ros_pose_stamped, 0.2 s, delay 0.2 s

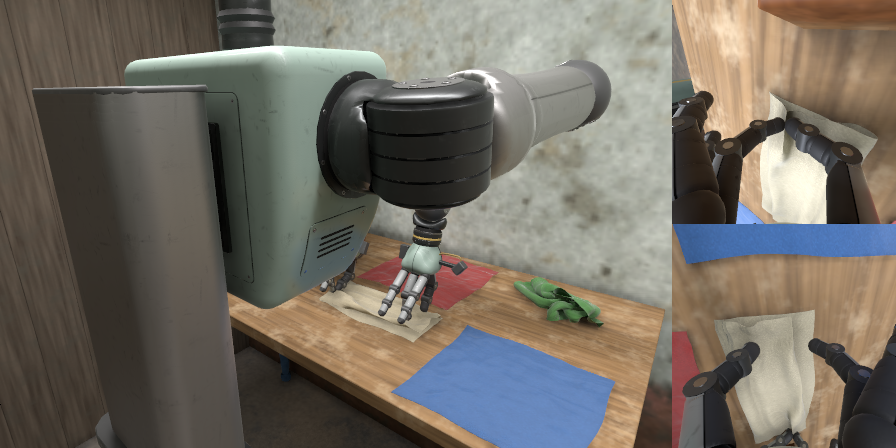R 429 -28 49, -18 0 -98, -98 -1 18, 51, tips 0 -35 145, 23 103 129, 0 34 147, -23 103 129. L 423 202 29, -50 0 -87, 87 2 -50, 0, tips 0 10 143, 23 -77 145, 0 -6 144, -23 -77 145. Base. Camera -287 -435 520, 71 63 -32, 66 -75 -2
right_pose: {position: {x: 0.4290, y: -0.0276, z: 0.0491}, orientation: {x: 0.708, y: -0.701, z: -0.066, w: 0.064}}
right_gripper: {position: 0.0510}
right_thumb: {thumb_x: 0.0000, thumb_y: -0.0351, thumb_z: 0.1451}
right_index: {index_x: 0.0230, index_y: 0.1032, index_z: 0.1286}
right_middle: {middle_x: 0.0000, middle_y: 0.0336, middle_z: 0.1468}
right_ring: {ring_x: -0.0230, ring_y: 0.1025, ring_z: 0.1292}
left_pose: {position: {x: 0.4227, y: 0.2022, z: 0.0286}, orientation: {x: -0.677, y: -0.690, z: 0.179, w: 0.184}}
left_gripper: {position: 0.0000}
left_thumb: {thumb_x: 0.0000, thumb_y: 0.0103, thumb_z: 0.1428}
left_index: {index_x: 0.0230, index_y: -0.0775, index_z: 0.1447}
left_middle: {middle_x: 0.0000, middle_y: -0.0063, middle_z: 0.1439}
left_ring: {ring_x: -0.0230, ring_y: -0.0772, ring_z: 0.1449}
base: {forward: 0.0000, left: 0.0000, turn_left: 0.000}

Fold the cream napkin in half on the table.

right_pose: {position: {x: 0.4471, y: -0.0305, z: 0.0484}, orientation: {x: 0.711, y: -0.703, z: -0.015, w: 0.013}}
right_gripper: {position: 0.0521}
right_thumb: {thumb_x: 0.0000, thumb_y: -0.0362, thumb_z: 0.1449}
right_index: {index_x: 0.0230, index_y: 0.1032, index_z: 0.1285}
right_middle: {middle_x: 0.0000, middle_y: 0.0338, middle_z: 0.1467}
right_ring: {ring_x: -0.0230, ring_y: 0.1019, ring_z: 0.1298}
left_pose: {position: {x: 0.4228, y: 0.2021, z: 0.0286}, orientation: {x: -0.677, y: -0.690, z: 0.179, w: 0.184}}
left_thumb: {thumb_x: 0.0000, thumb_y: -0.0050, thumb_z: 0.1352}
left_index: {index_x: 0.0230, index_y: -0.0776, index_z: 0.1447}
left_middle: {middle_x: 0.0000, middle_y: 0.0170, middle_z: 0.1304}
left_ring: {ring_x: -0.0230, ring_y: -0.0773, ring_z: 0.1449}
base: {forward: 0.0000, left: 0.0001, turn_left: 0.000}
